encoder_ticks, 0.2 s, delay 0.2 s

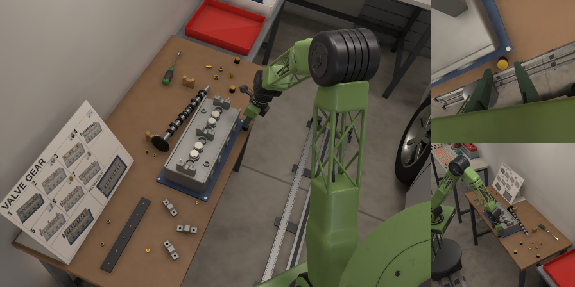R joints 12 30 118 13 26 -55, 738 -125 47, 12 7 -99, 53 -85 0, 42. Torso joints 548. Base. Camera -2 523 1205, 48 -33 -81, -44 -89 11
2189,2388,3396,2190,2348,1420,42,548,0,0,2048

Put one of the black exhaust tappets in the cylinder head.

2185,2414,3405,2207,2315,1405,13,548,0,0,2048
